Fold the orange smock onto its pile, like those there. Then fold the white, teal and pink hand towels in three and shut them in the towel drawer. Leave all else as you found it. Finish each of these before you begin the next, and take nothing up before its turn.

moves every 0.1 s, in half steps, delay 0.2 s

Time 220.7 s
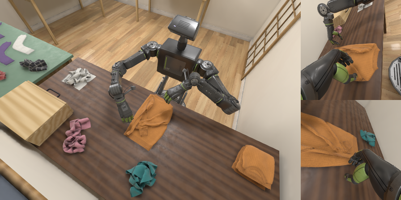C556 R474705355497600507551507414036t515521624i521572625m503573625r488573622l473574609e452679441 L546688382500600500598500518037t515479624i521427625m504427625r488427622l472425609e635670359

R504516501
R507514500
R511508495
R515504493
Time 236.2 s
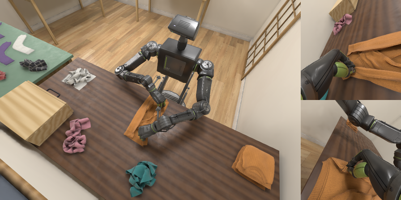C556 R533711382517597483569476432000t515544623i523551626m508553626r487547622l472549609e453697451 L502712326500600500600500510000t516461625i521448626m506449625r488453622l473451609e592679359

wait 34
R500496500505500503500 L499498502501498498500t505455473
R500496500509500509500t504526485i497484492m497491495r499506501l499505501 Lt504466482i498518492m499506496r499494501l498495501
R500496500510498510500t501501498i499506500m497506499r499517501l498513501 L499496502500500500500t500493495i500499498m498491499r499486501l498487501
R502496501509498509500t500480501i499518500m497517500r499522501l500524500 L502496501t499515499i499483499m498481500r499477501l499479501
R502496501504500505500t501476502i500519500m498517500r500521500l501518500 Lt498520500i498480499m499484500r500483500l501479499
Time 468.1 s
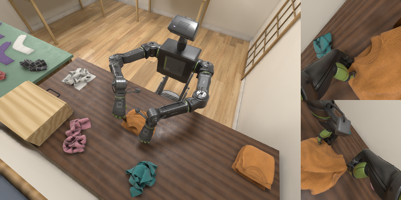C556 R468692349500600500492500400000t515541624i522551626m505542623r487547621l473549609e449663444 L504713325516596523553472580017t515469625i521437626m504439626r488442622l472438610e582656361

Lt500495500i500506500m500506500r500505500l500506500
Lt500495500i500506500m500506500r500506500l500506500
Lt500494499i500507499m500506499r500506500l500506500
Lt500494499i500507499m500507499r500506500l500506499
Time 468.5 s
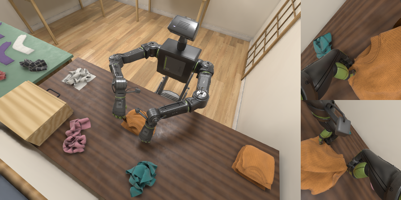C556 R468692349500600500492500400000t515541624i522551626m505542623r487547621l473549609e449663444 L504713325516596523553472580005t515465625i521443626m504446626r488448622l472445610e582656361

Lt500493499i500507499m500506499
Li500506499
Lt500498499i500507498m500504499
Lt502479493i499511496m501507497
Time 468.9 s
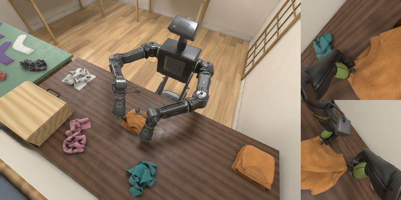C556 R468692349500600500492500400000t515541624i522551626m505542623r487547621l473549609e449663444 L504713325516596523553472580000t515464626i521447626m504450626r488453622l472451609e582656361

Lt504464483i498519491m501511494
Lt506453474i497524488m502514492
L503492502499502502500i497525487
R502500504 L506482502498508503500t506456474
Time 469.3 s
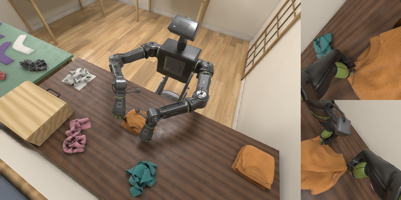C556 R468692349500600500492500400000t515541624i522551626m505542623r487547621l473549609e449663444 L504713325516596523553472580000t516462625i521448626m502453626r488453622l472451609e582656361

R504500505499500502500 L508474503495512504500
R504502505 L508472503495512504500i496527486e517482497
L508472503495512504500
R502502504 L508472503497512505500
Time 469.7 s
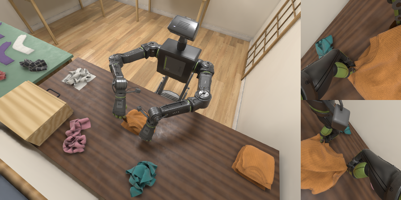C556 R468692349500600500492500400000t515541624i522551626m505542623r487547621l473549609e449663444 L505710326515597519558475578000t516460625i522447626m503452626r488453622l472451609e585655360

R504500505 L508470506494516508500
R505500506 L511466508489518512500
R506500509 L513464509488518513500t505457474
R506500509 L512462511488518513500
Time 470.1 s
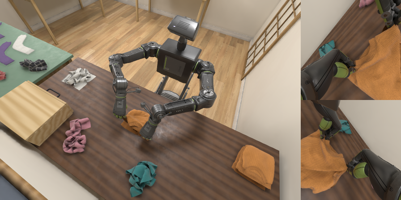C556 R469693350500600500492500400000t515541624i522551626m505542623r487547621l473549609e448663445 L506703326511599512569484571000t516460625i522448626m503452626r488453622l472451609e592651358

R504500508 L512462511488518513500
R505500506 L513464509488518513500
R505500506 L510474507492512511500
hold
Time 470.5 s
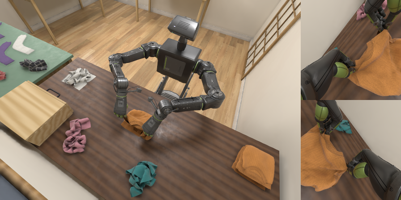C556 R470694351500600500492500400000t515541624i522551626m505542623r487547621l473549609e448664446 L508696328502600502579497562000t516460625i522448626m503452626r488453622l472451609e602649357

hold
hold
hold
hold
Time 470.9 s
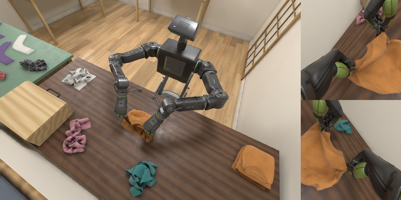C556 R470694352500600500492500400000t515541624i522551626m505542623r487547621l473549609e447664446 L509694328500600501580500560000t516460625i522448626m503452626r488453622l472451609e604649357

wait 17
R505482511490500500500 L509484511494502505500
R509468521483500500500 L516468522489502512500e539484501
R513462527482500502500 L520460527488502516500e548482502
R513464527482500502500 L519462528490502515500
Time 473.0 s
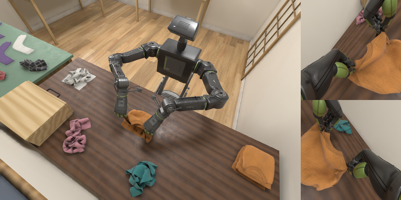C556 R470693352500600497492497400000t515541624i522551626m505542623r487547621l473549609e447664448 L509694329499600499580502560000t516460625i522448626m503452626r488453622l472451609e606649357

R511466525482500502500 L519468526490502515500
R511470525482498502500 L517470527490502515500
R515476530480500500500 L521476532488502516500
R520480537477500501500 L523480536487500518500
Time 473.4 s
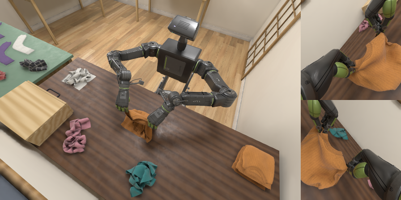C556 R473684358498598481492481402000t515541624i522551626m505542623r487547621l473549609e442664457 L513685334486598489580518557000t516460625i522447626m503452626r488453622l472451609e618645358

R523484541477500501500 L525484540487500518500
R521488540479500502500 L524488539487500518500
R514492525487500501500 L515492523492500511500
R506496509
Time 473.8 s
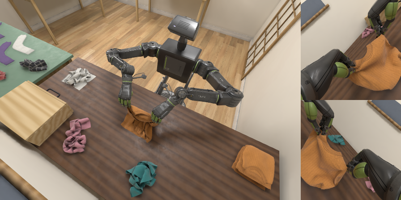C556 R477681365497594466493466406000t515541624i522551626m505542623r487547621l473549609e439667467 L517681342473594480577534555000t516460625i522447626m503452626r488453622l472451609e627648358

L500500500
hold
hold
hold
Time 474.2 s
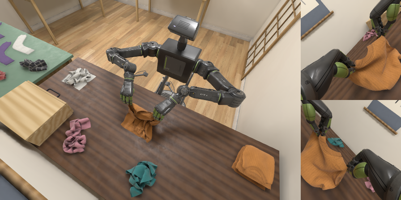C556 R478680367497593462493462408000t515541624i522551626m505542623r487547621l473549609e438667468 L518681344470593478576538554000t516460625i522447626m503452626r488453622l472451609e628648359

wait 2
B495500500
B483500500
B468500500
B455500500
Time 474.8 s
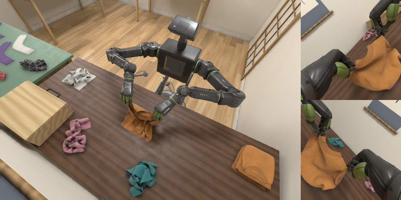C556 R478681367498593463493463408000t515541624i522551626m505542623r487547621l473549609e440667470 L519681344470593478576537554000t516460625i522447626m503452626r488453622l472451609e629648361

B446500500
B444500500
B449500500
R497504493500500500500 B459500500
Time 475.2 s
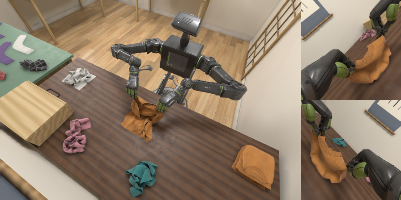C556 R487680383497593462493462408000t515541624i522551626m505542623r487547621l473549609e447667484 L527680360470593478576537554000t516460625i522447626m503452626r488453622l472451609e637648375

B472500500
B488500500
hold
hold
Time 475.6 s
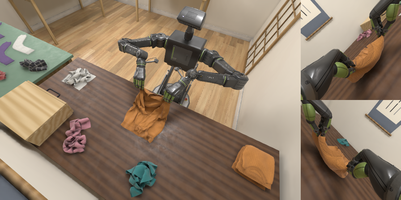C556 R496680400497592462493462408000t515541624i522551626m505542623r487547621l473549609e457667501 L537680377470593477576538554000t516460625i522447626m503452626r488453622l472451609e646648392

hold
hold
hold
hold
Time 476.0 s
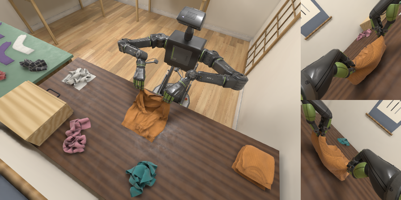C556 R495681398497593462493462408000t515541624i522551626m505542623r487547621l473549609e456667500 L536681375470593478576537554000t516460625i522447626m503452626r488453622l472451609e646648391

hold
hold
hold
hold
